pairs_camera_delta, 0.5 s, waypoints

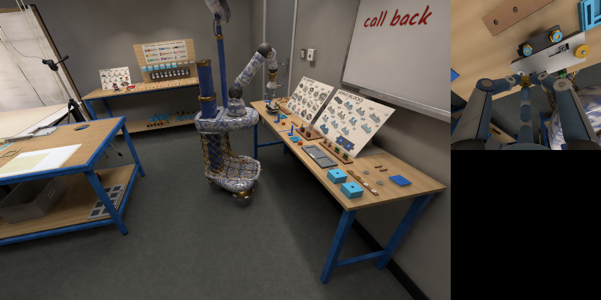R 409 -466 1721, 4 84 54, -71 41 -57, 16, tips 0 -17 145, 14 7 146, -13 7 145. Base. Camera 1392, -9 -84 -53

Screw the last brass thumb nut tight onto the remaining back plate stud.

position x=-3 y=+9 z=+18 rotation rx=-0.3 ry=+0.2 rz=-0.3 grip=-15 thumb thumb_x=+0 thumb_y=+4 thumb_z=-2 index index_x=-4 index_y=-3 index_z=-2 middle middle_x=+6 middle_y=-5 middle_z=-4
